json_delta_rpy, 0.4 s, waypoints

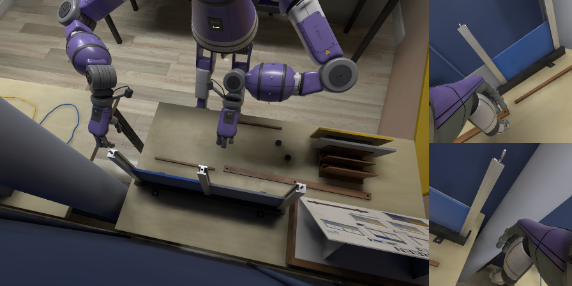R 484 -271 912, 0 1 -100, 98 -19 0, 42, tips 15 18 124, 23 75 126, 6 75 125, -10 40 66. L 390 100 865, 7 -2 -100, -100 -4 -7, 20, tips 15 -29 125, 24 -64 125, 6 -64 125, -10 -40 66. Base. Camera 762 183 1657, -40 -13 -91, -22 97 -4

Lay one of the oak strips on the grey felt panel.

{"right": {"position": {"x": 0.0, "y": -0.1, "z": 0.1}, "rotation": {"roll": -0.1, "pitch": 0.0, "yaw": 0.0}, "thumb": {"thumb_x": 0.1, "thumb_y": -0.1, "thumb_z": 0.0}, "index": {"index_x": 0.0, "index_y": 0.1, "index_z": 0.0}, "middle": {"middle_x": 0.0, "middle_y": 0.1, "middle_z": 0.0}, "ring": {"ring_x": 0.0, "ring_y": 0.1, "ring_z": 0.0}}, "left": {"position": {"x": -91.6, "y": 67.7, "z": -51.4}, "rotation": {"roll": -0.2, "pitch": 1.9, "yaw": -0.5}, "thumb": {"thumb_x": 0.0, "thumb_y": -0.1, "thumb_z": 0.0}, "index": {"index_x": 0.2, "index_y": 0.7, "index_z": 0.1}, "middle": {"middle_x": -0.1, "middle_y": 0.7, "middle_z": 0.1}, "ring": {"ring_x": 0.0, "ring_y": -0.2, "ring_z": -0.7}}}
